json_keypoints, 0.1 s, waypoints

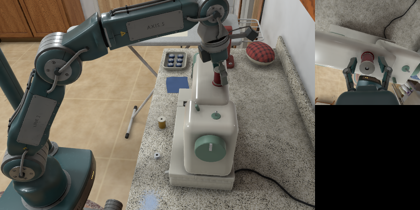R 578 209 304, 19 7 -98, 34 -94 0, 50. Camera 543 -401 736, -18 73 -66, 98 17 -8
{"arm": {"points": [555.0, 200.2, 421.7, 566.2, 241.8, 304.3, 589.7, 176.2, 304.0]}}

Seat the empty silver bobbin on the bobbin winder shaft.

{"arm": {"points": [537.2, 194.6, 436.6, 548.3, 236.3, 319.3, 571.9, 170.7, 319.0]}}
